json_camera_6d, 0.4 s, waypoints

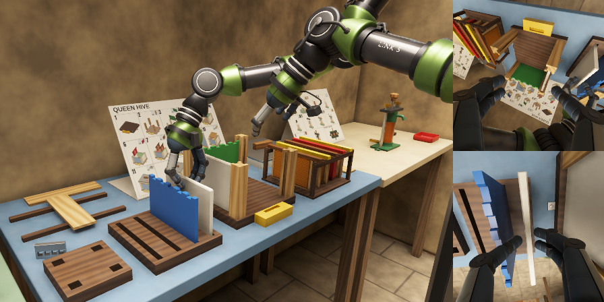R -96 74 847, 2 94 34, 73 -24 64, 18, tips 0 -19 145, 12 17 147, -12 17 147. L 101 -68 794, -18 51 84, -73 50 -46, 74, tips 0 46 145, 12 -45 147, -12 -45 147. Base. Camera 455, 3 -96 -29
{"right": {"position": [-0.096, 0.074, 0.847], "rotation": [-0.685, -0.236, 0.689, 0.728, -0.244, 0.640], "gripper": 0.018, "thumb": [0.000, -0.019, 0.145], "index": [0.012, 0.017, 0.147], "middle": [-0.012, 0.017, 0.147]}, "left": {"position": [0.101, -0.068, 0.794], "rotation": [0.655, 0.699, -0.289, -0.735, 0.498, -0.460], "gripper": 0.074, "thumb": [0.000, 0.046, 0.145], "index": [0.012, -0.045, 0.147], "middle": [-0.012, -0.045, 0.147]}, "base": [0.000, 0.000, 0.000]}

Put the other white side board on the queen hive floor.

{"right": {"position": [-0.096, 0.074, 0.847], "rotation": [-0.685, -0.236, 0.689, 0.728, -0.243, 0.640], "gripper": 0.006, "thumb": [0.000, -0.011, 0.145], "index": [0.012, 0.010, 0.147], "middle": [-0.012, 0.010, 0.147]}, "left": {"position": [0.101, -0.068, 0.794], "rotation": [0.654, 0.699, -0.289, -0.735, 0.498, -0.460], "gripper": 0.075, "thumb": [0.000, 0.046, 0.145], "index": [0.012, -0.046, 0.147], "middle": [-0.012, -0.046, 0.147]}, "base": [0.000, 0.000, 0.000]}
